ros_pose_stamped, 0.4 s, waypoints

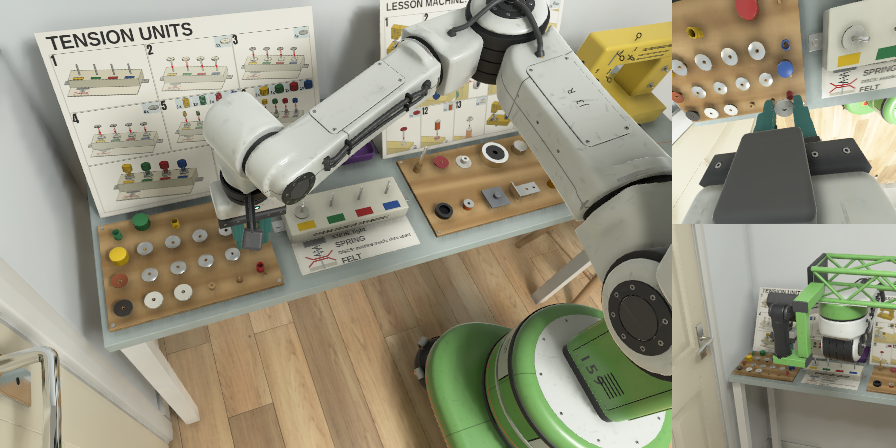R 666 -332 86, 0 0 -100, -100 -5 0, 27. Base. Camera 722 42 704, -26 -49 -83, -95 30 12
pose: {position: {x: 0.6665, y: -0.3320, z: 0.0859}, orientation: {x: -0.723, y: 0.691, z: -0.001, w: 0.002}}
gripper: {position: 0.0271}
base: {forward: 0.0000, left: 0.0000, turn_left: 0.000}

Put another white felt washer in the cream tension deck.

pose: {position: {x: 0.5146, y: -0.3955, z: 0.0848}, orientation: {x: -0.723, y: 0.691, z: 0.001, w: 0.001}}
gripper: {position: 0.0213}
base: {forward: -0.0002, left: -0.0001, turn_left: 0.000}
